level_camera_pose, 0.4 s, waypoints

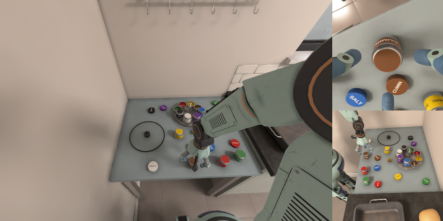R 138 607 245, 1 100 1, -64 0 77, 75, tips 0 -45 147, 39 23 146, -39 23 146. Base. Camera 692, 0 74 68, 100 0 0
R535652311501600501436500577075t500500500i500500500m500500500 B500500500

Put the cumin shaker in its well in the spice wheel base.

R534652311501600500436500577072t500503500i498499501m502499501
